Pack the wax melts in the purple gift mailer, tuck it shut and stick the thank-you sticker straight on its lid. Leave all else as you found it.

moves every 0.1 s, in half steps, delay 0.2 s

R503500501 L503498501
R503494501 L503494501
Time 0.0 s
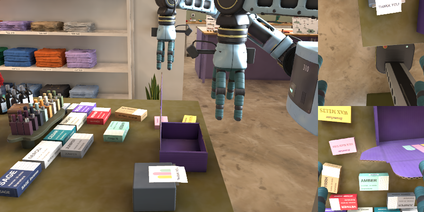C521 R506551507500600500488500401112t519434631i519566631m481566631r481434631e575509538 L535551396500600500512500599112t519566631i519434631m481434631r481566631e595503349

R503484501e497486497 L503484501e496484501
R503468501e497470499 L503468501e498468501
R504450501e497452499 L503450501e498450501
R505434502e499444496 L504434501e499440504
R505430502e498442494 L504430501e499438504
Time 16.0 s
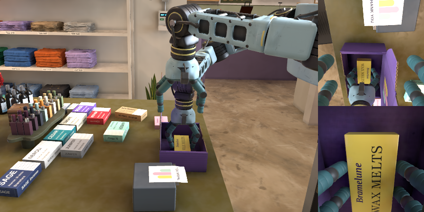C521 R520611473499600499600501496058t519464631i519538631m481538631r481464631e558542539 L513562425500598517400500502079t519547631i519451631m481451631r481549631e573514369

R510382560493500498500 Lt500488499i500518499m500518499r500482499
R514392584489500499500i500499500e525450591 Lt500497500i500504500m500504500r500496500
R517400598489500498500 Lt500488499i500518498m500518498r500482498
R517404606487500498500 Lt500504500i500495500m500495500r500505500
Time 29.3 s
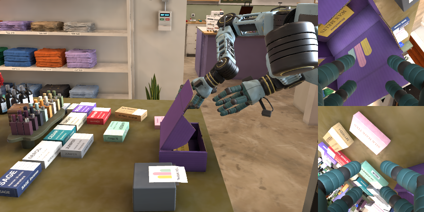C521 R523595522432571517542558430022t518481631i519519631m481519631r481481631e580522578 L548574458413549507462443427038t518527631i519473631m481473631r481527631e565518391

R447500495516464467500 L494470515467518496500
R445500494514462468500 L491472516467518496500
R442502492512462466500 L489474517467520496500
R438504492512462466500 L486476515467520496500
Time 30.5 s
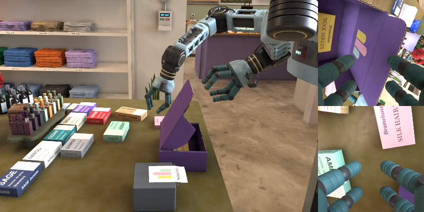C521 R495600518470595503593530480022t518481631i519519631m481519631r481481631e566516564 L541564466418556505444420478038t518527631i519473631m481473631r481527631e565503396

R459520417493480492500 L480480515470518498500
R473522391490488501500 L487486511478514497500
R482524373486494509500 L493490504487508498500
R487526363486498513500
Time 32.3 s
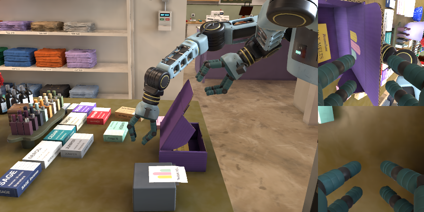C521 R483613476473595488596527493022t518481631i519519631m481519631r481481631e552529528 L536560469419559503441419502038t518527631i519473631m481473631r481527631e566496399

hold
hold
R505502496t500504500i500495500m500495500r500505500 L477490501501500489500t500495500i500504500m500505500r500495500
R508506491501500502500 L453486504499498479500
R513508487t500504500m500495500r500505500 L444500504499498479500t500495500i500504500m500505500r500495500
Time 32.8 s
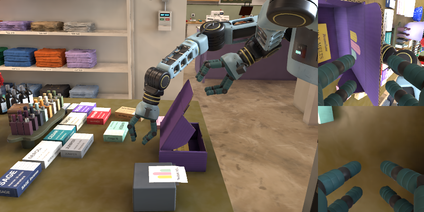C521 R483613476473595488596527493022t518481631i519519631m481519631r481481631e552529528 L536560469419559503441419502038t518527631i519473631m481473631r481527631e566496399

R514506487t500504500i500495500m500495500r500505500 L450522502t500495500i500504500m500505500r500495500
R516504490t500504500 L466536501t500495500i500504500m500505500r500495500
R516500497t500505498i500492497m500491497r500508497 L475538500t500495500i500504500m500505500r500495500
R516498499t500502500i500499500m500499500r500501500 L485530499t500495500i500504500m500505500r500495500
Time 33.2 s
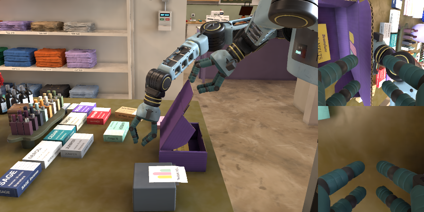C521 R484614474472595488596527493012t518486631i519514631m481514631r481487631e552529527 L529560470425566502434425502027t518521631i519477631m481479631r481521631e566497397

R513498500t500504499i500493497m500492497r500508497 L491522499t500495500i500504500m500505500r500495500
R510498499t500499501i500502501m500503501r500498501 Lt500495500i500504500m500505500r500495500
R508498499t500499501m500503501 L499506498t500495500i500504500m500505500r500495500
Ri500504502 L500502500t500495500i500504500m500505500r500495500
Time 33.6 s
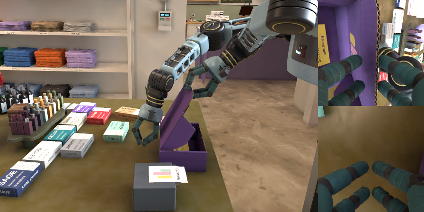C521 R486614474472595488596528493002t518490630i519509630m481508630r481492630e552528528 L526566470426567502433426502016t518514631i519482631m481485631r481516631e565500398

Rr500498501 Lt500501500i500504500m500505500r500495500
Lt500502500i500504500m500505500r500495500
Li500504501m500505500r500499500
Li500504501m500501500
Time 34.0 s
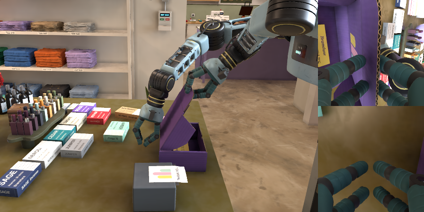C521 R487614474472595488596528493006t518489631i519511631m481510631r481490631e552528529 L525567470426567502433426502007t518510631i519487631m481491631r481510631e565500398

Li500505500
L504500499501500502500i500506500r500499499
L508504497500500513500t500491496i500513494m500515493r500485493
L514508497500500525500t500482491i500524485m500527484r500472484
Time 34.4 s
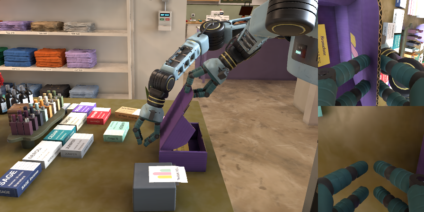C521 R487614474472595488596527493006t518489631i519511631m481511631r481489631e552528529 L525567470425567502433425502004t518512631i519493632m481492632r481511632e565501398

L518512498500500538500t500477487i500531476m500534475r500464475
L521512499502500542500i500530478m500532477r500465476
L521514499502500544500t500479488
L523516500502500544500i500528479
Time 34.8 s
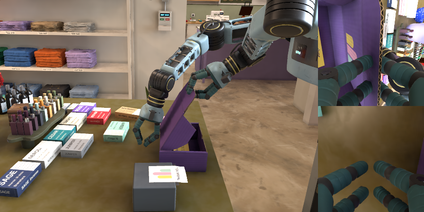C521 R487614474472595488596527493006t518489631i519511631m481511631r481489631e552528529 L527568469416554502446416502000t518509630i519496630m481496630r481509631e565502401

L525522500500500544500
L529528498500500544500
L530532500500500542500
L529534498502500544500
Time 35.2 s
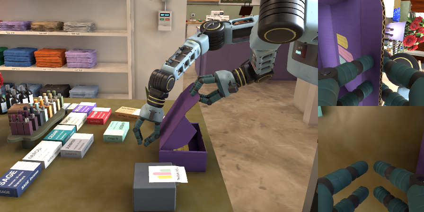C521 R487614474472595488596527493006t518489631i519511631m481511631r481489631e552528529 L529570469407537503463407501000t518510630i519496630m481496630r481509631e564505407

Re501502497 L525534500502500544500e504576547
L519536500502500544500e506588536
L510538499500500544500i500527481m500530478r500465475e510596528
L504542501502500544500e514606516
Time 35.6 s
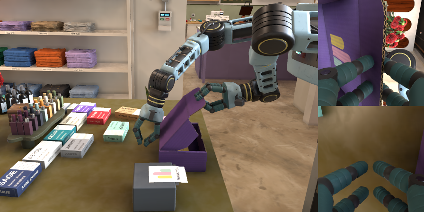C521 R487614474472595488596528493005t518489631i519510631m481511631r481489631e552528529 L533575469401516503484401500000t518510630i519496629m481496630r481509631e564513416

L498546501501500540500e520628485
Ri500504501 L489550499502500535500e524626471
Ri500505501 L482550498500500530500e527610468
Ri500506501 L477548495500500523500e527586480
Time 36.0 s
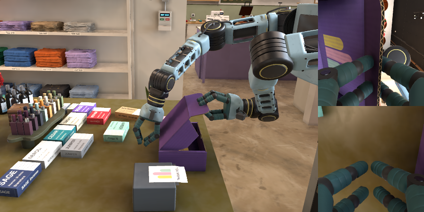C521 R487614474472595488596528493002t518489631i519507630m481511631r481489631e552529529 L535580470400493503507400499000t518509630i519497629m481496630r481509631e566528418

Ri500507501 L473544496498500520500e527570486
Ri500507501 L472538497500500517500t500481490i500528480m500532476e526558489
Ri500507501 L475528496e518542492
Ri500507501 Lt500483492i500530478m500534475r500468478
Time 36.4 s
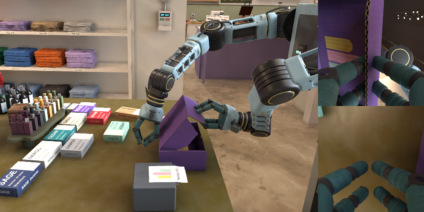C521 R487614474472595488596527494004t518489631i519509631m481511631r481489631e552529529 L531586470403478503522403498000t518507628i519494631m481494631r481507629e571546415

hold
hold
Ri500508502
hold
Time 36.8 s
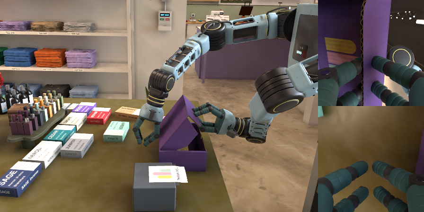C521 R487614474472595488596528494004t518489631i519509630m481511631r481489631e552529528 L530588470404473503527404498000t518507628i519494631m481494632r481507629e572549415

Ri500509502 L492506496t500487494i500525484m500528482r500475485
L501502496497498486500t500496498i500509496m500510495r500491496
L507494496497498478500t500501500i500499500m500499500r500501500e490486472
L513480495496498463500t500503500i500497500m500497500r500503500
L518466496496500453500t500505500i500495499m500495499r500504500
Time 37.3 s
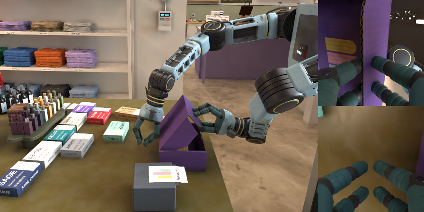C521 R486614474472595488596527494007t518489631i519512632m481511631r481489631e552529528 L531588470403475503525403499000t518508628i519493631m481493632r481508630e572548414

Ri500504500 L518454496498500446500t500519502i500479499m500478499r500517501
L516450497499500441500t500525502r500522500
Ri500501499 L510446499499500441500t500518502i500485500m500485500r500521500
Ri500499499 L510444499497500442500t500503501
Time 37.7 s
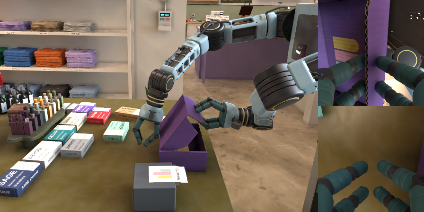C521 R487614474472595488596527493011t518489631i519516632m481511631r481489631e552528529 L533584469400499503501400500024t518521630i519481631m481481632r481520631e568542406

Ri500498500 L519446500498500444500r500501500
Ri500497500 L532448500498500446500r500496500
Ri500496500 L540452499500500449500r500495501
L539454497499502454500
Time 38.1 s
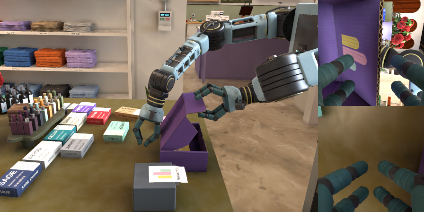C521 R487614474472595488596527493011t518489631i519516631m481511631r481489631e552528529 L534578469404527503473404501043t518531631i519471631m481471632r481534630e567537399

L518446498500502456500m500500499
L491436499498500458500r500499500
Ri500499500 L466426501499500460500
L450424502497500461500
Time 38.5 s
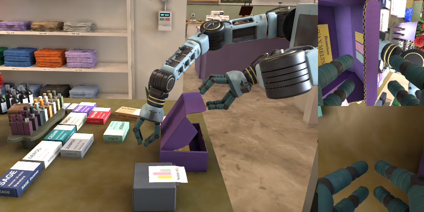C521 R487614474472595488596527493007t518489631i519512631m481511631r481489631e552528529 L540571469414551503449414502042t518529631i519471631m481471632r481530631e566533395

L444444502499500460500
L441468501498500458500
L441492501500500456500
L443504501500500458500
